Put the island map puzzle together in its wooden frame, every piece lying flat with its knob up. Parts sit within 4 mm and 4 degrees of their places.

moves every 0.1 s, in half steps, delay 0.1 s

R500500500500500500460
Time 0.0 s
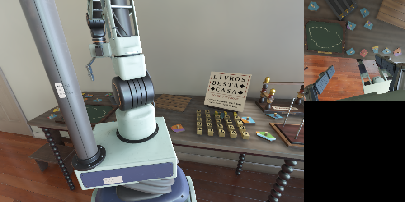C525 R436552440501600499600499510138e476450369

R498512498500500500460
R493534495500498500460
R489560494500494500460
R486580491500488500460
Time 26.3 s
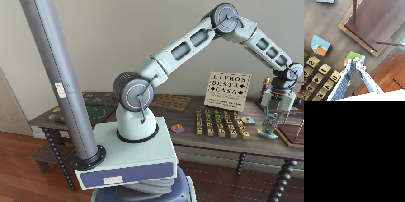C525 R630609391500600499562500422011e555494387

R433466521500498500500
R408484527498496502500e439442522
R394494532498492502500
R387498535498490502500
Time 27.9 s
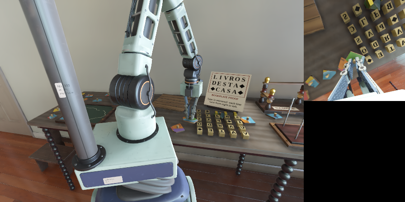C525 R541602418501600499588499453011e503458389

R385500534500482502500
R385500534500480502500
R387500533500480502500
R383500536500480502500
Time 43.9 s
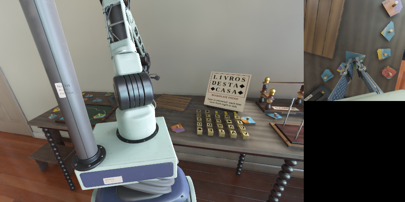C525 R482601465501600500506499400011e465467408

R382500512500488502500
R382500512500490502500
R377500511500490500500
R379500510500490500500
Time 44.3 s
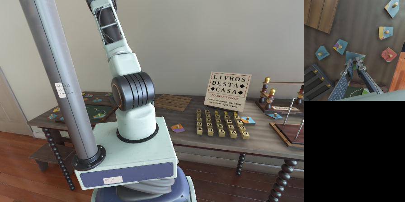C525 R456601468501600500515500401011e454470406

R381500510500490502500
R381500510500492502500
R385500509
R399506508500498502500
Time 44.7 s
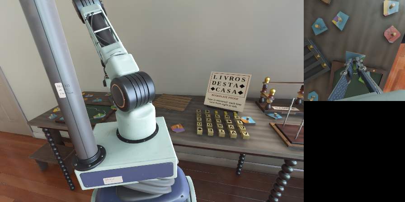C525 R430601470501600500521499402011e442475405

R418512508
R450522505
R472528502
R490522500
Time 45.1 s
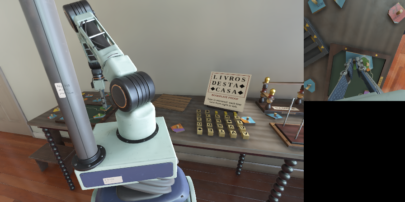C525 R411605472501600499522499403011e433482406

R498512502
R502506500
hold
R500500500
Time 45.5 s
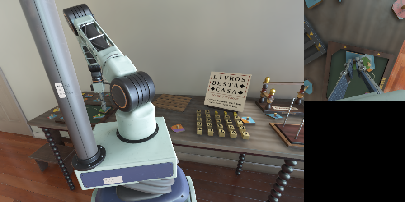C525 R411608472501600500522500403011e433483407

hold
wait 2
R500504500500498500500
R500510500500496500500
R500512500
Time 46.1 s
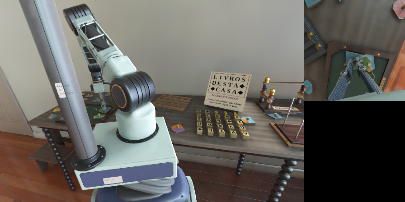C525 R411608472501600500523500403011e433483407

R500512500
R500510498
R502510498
R502508498
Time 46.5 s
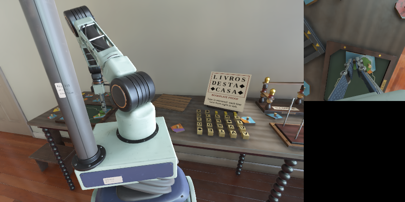C525 R410610472501600500524500403011e433485408

R502508498
hold
R500502500
R500502500
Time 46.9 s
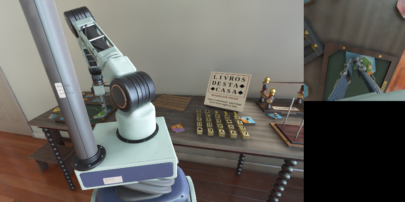C525 R411612471501600500524500403011e432485408

hold
R500502500500500500519
hold
hold
hold
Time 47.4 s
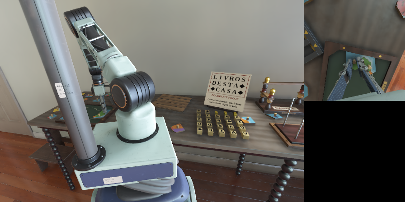C525 R411612471501600500524500403023e432485409

hold
hold
R500472500
R500446500
R500438500
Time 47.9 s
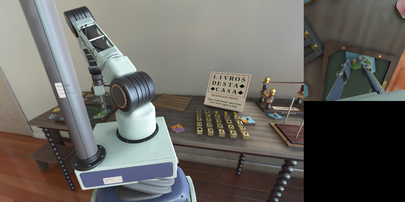C525 R411610472501600500524500403030e433484408

R500446500
R500466500
hold
hold
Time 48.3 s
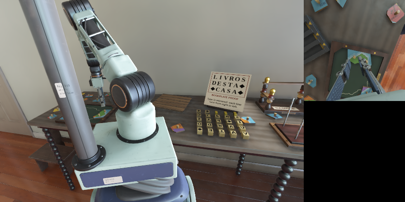C525 R411599471500600500524500403030e435479404

hold
hold
B499497500
B497492500
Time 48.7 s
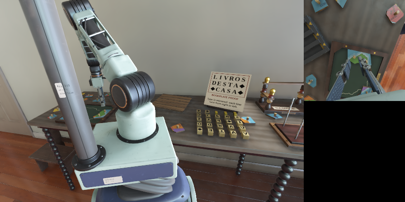C525 R411599471501600500524500403030e436479404

B495486500
B493480500
B491476500
B490472499
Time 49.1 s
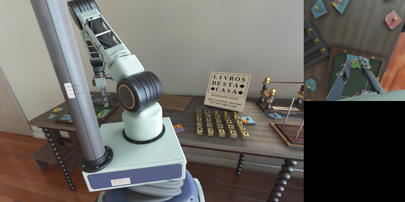C525 R418599470501600500524500403030e441479403

B489468499
B488466500
B487464500
B487464500
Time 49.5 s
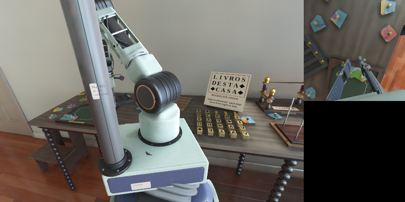C525 R432599466501600500524500403030e455479399

B487465499
B488466499
B489470500
B490473500
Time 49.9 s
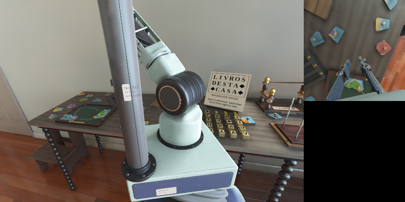C525 R448599462500600500524500403030e471479395

B492477500
B494481500
B495487500
R498500500 B497492500
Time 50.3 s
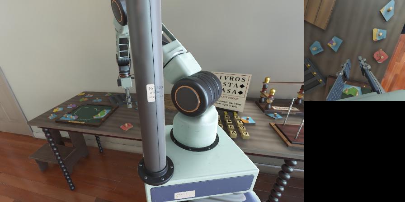C525 R458599460500600500524500403030e482479392

hold
hold
hold
hold
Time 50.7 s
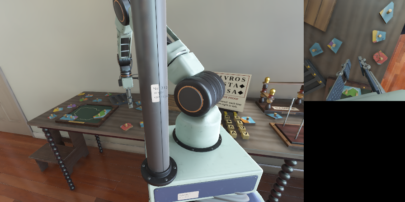C525 R459599459500600500524500403030e484479392

hold
R523500495500500500540
R552500486500502500500
R583500479500506500500
R601502473500510500500
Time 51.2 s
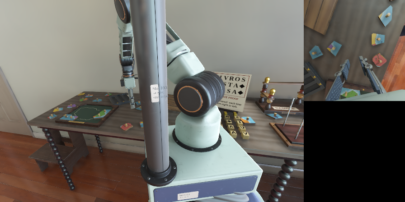C525 R465599458501600500523500403043e486477391

R614502470500518500500
R616500470500524500500
R616500470500530498500
R618502469498534498500
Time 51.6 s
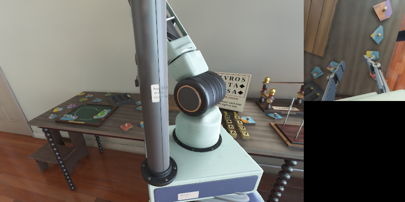C525 R491599451500600500508500400070e499467388

R618502469498538498500
R619502471500542498500
R617502472500542498500
R617502474500540500500
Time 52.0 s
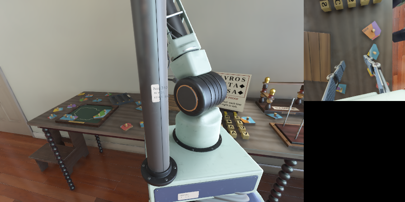C525 R513600445500600500483500402070e506464387

R618502476500540498500
R620500477500542498500
R620500479498542498500
R621502481498542498500
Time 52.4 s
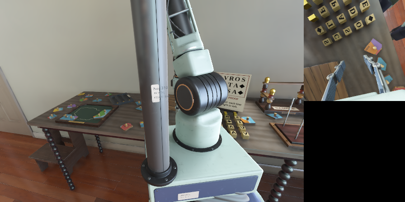C525 R539600439500600500453500412070e515462389

R619504483500540498500
R620502485500540498500
R620502485500540498500
R618502488500542498500
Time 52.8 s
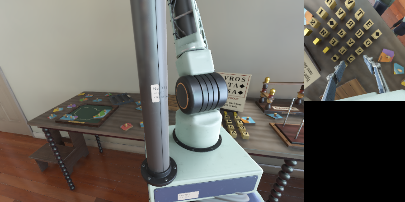C525 R565600435500600499428499431070e525465394

R619502490500542500500
R620502494502540500500
R624502495502542498500
R622502495500542498500
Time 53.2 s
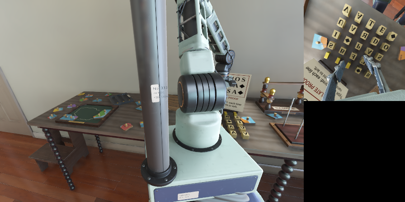C525 R594601433499600499408499460070e539472404

R616502498500540498500
R619502500500540498500
R619502500502540500500
R619502502502540500500
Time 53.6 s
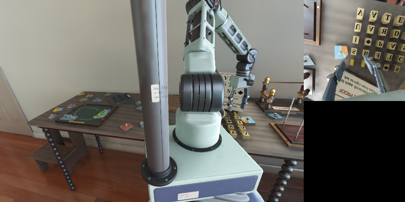C525 R617601433500600498401499487070e550481410

R619502502502538498500
R619502502500534498500
R619502502500526498500
R617502502502520498500
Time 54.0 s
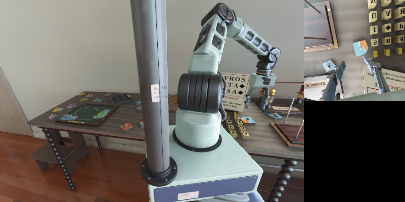C525 R643601433499600498401499515070e567494413

R603502503503514497500
R589500503504508499500
R566500504
R550500503502502498500
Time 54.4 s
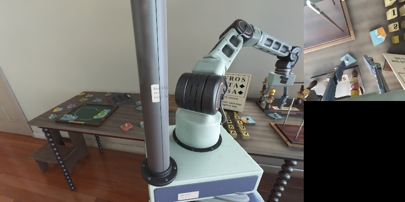C525 R666602433499600499404499526070e586509409

R529500502
hold
hold
hold
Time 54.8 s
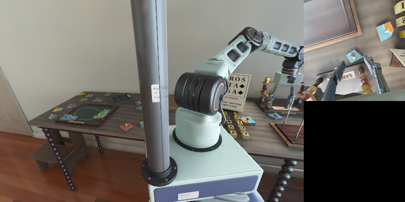C525 R673602433499600499404500527070e592514406

hold
R502528500500498500460
R504556499
R504564499
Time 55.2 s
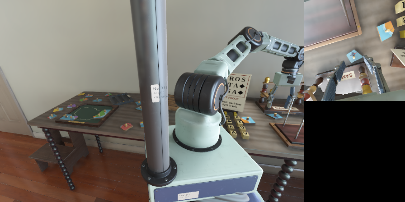C525 R673604433500600499404500527069e592515406

R500548500
R498526500
R500510502500500498474
hold
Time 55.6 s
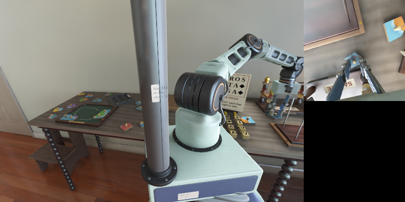C525 R673614433499600499404500526030e594521406

hold
hold
hold
hold
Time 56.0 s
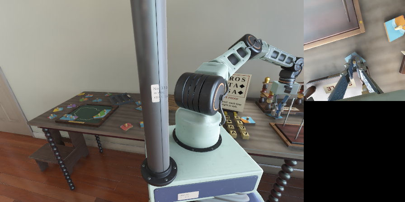C525 R673615433500600499404500526011e593521407

R500496500
R498474498
R495450497
R478440495
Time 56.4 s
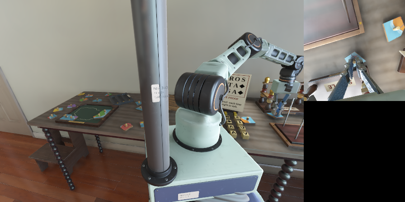C525 R673611433500600499404500526011e593519407

R458448487500498500500e453436517
R430466479500490500500e432426524
R403482469498484500500
R390496465496476501500
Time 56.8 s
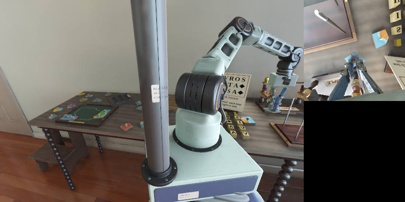C525 R661601430501600500402501522011e583505410

R385500462496468501500
R381500461498458502500
R381500463498450502500
R389500470498444502500
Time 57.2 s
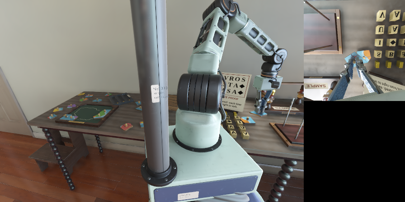C525 R636601422501600500400501496011e564486409

R392500475498440500500
R398500482498440500500
R396500486498438500500
R397500490498438502500
